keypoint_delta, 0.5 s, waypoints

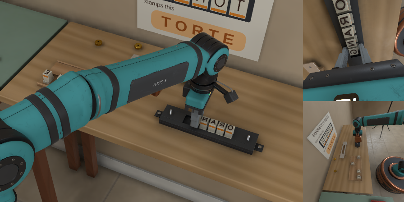R 145 859 787, 0 100 0, -40 0 -91, 32. Camera 897, 2 71 70, 100 -2 0

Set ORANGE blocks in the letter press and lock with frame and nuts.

R495465502501499506498499497
